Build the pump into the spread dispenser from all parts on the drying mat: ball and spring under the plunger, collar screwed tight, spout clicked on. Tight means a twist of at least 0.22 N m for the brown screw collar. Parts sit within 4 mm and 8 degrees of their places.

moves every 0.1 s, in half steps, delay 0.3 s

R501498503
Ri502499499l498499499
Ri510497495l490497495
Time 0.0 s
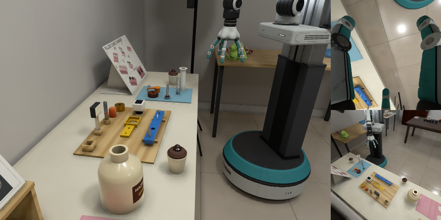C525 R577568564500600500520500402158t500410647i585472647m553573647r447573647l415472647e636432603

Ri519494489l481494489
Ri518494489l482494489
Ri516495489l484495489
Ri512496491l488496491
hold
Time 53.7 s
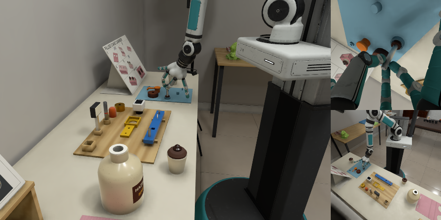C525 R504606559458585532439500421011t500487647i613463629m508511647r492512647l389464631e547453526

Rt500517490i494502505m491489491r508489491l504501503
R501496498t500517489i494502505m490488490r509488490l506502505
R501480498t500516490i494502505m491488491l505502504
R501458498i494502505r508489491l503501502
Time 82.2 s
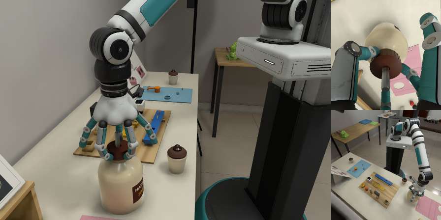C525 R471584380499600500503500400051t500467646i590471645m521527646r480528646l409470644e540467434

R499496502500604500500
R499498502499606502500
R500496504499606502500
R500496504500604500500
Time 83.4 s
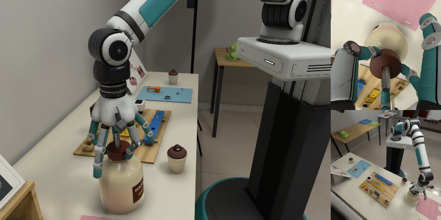C525 R471585380500600500426500567051t500467646i589471645m520527646r479527646l411471645e540468434

R502496505500604500500
R503496503500604500500t500522489m485485491r514484491
R503498503502590501500t500510496m493493497r507493497
R503496503502568501500t500499500m500499500r500499500
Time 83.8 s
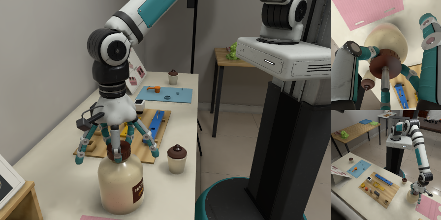C525 R471585380501600500485500599051t500467646i589471645m519527646r478527646l411471645e540468434

R503496503500538500500m501500500r500501500
Rm500501500
R501498503499480502500t500500499r500501500
R501498503500448500500t500499500m500502500r499501500
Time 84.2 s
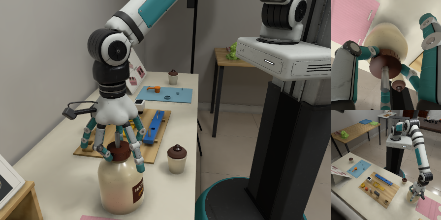C525 R471585380501600500556500583053t500466646i589471645m520528647r478528647l411471645e540468434

R502498501500422500500t500497500m502503500r498502500
R502498501500404500500
R503498503500394500500i502499499r499501500l498499499
R501498503500392500500t500499500i512496493r500501500l488496493
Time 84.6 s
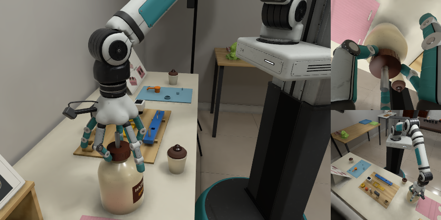C525 R471585381500600500546500589056t500464646i589471645m521529647r477529647l411471645e540468434

R501498503500392500500i515495491r501501500l487495492
R502498501500392500500t500499500i515495490l485495490
R502496501498392499500i512496491l488496492
R501496503498392499500i509497493r500501500l491497493
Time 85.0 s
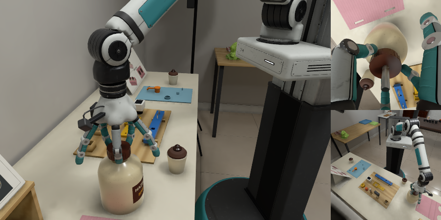C525 R471585381500600500473500596061t500462646i592470644m523532647r476531647l408470644e540468434

R501496503500392500500i506498495l493498494
R503498503500394500500i504499497m500499500r501499500
R503498503500410500500t500503501m498496500r503496500
R501498503500434500500t500504501m497496500
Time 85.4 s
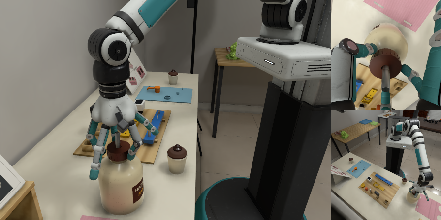C525 R471585380500600500412500548062t500461646i609465632m523532647r477531647l391465633e540468434

R501498503500462500500t500504500m497496500r503496500
Rt500506500m497496500r503496500
Rt500508497i499500501m497494498r504495498l501500501
Rt500517493i496501503m492487494r509489494l504501504
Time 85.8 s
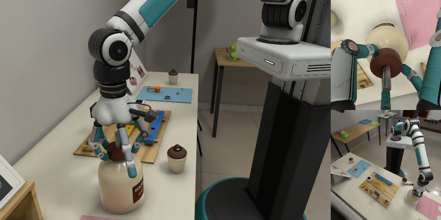C525 R471585380500600500401500484057t500463647i612464630m521529647r479529647l388464629e540468434

Rt500525487i494502505m487480489r513482490l506502505
R502498501500514500500t500525487i494502505m486480489r513482490l506502505
R502498501500534500500i494502505l506502505
R501500503499562502500i494502505l506502505
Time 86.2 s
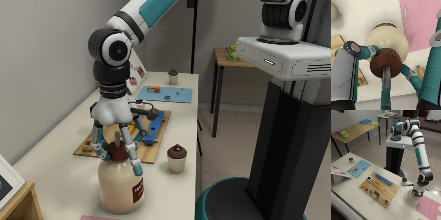C525 R471585381500600501402500478052t500466647i612464630m520528647r480527647l388464630e540468434

R501502503499588502500t500524488i494502505r513482490l506502505
R501504503500602500500i494502504l506502504
R501506503500606500500i494502504l505501503
R501506503500598500500
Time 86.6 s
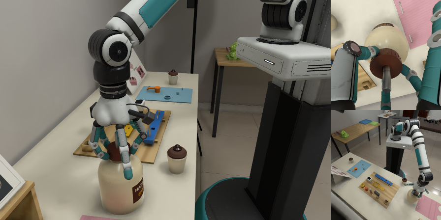C525 R471585381500600500400500503051t500466646i604466637m520528646r481527646l395466636e540468434

R501508503500576500500i496501502l504501503
R499508502500552500500l504502503
R501508503500532500500i497501502m488480490l503501502
R501508503500522500500i496501502l498500499
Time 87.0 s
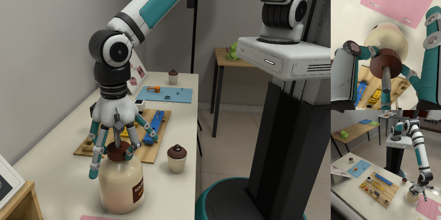C525 R471585381500600501428500570051t500466646i598468641m519528646r480526646l402468641e540468434

R501506503500520500500
R499506502500518500500i498500501r514483491l498499499
R499508502500518500500i498501500l498499499
R499506502500518500500
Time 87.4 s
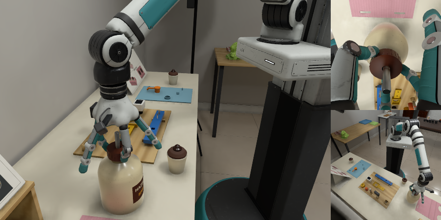C525 R471585381500600500452500587051t500466646i594470643m519528646r480526646l405469643e539469434

R499506502500518500500
R499506502499518502500i499500501
R499506502499518502500
R499506502500518500500
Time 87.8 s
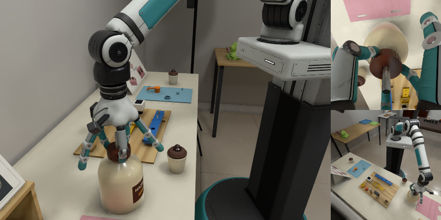C525 R472585381501600501464500593051t500466646i590471645m520527646r481527646l402468641e539469434

R499506502498520499500m485481490
R497506501498518499500
R497506501500514500500t500523489m484481489r510481491
R501498503500500500500
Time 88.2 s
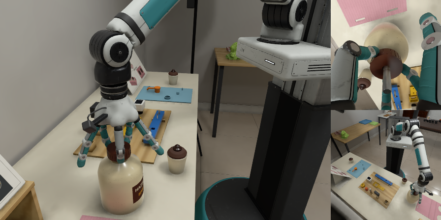C525 R472585380500600500477500597051t500467646i589471645m521527646r482528646l402468642e540469434

Rm483482489r509480491
R499500502
hold
hold
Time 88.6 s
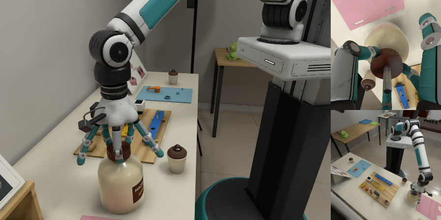C525 R472585380501600500484500599051t500467646i589471645m522527646r484528646l402468642e540468434

Rt500522490m483482490r509482492
R499498502500500500500t500511496m492491496r504491497l499500499
R499496502500498500500t500499500m500499500r500499500l499500500
Rm500501500r500501500
R499492502
R501480503t500500499m500501500r500500499
R501462503499502502500t500503499i523493484m497498499r500496499l487496490
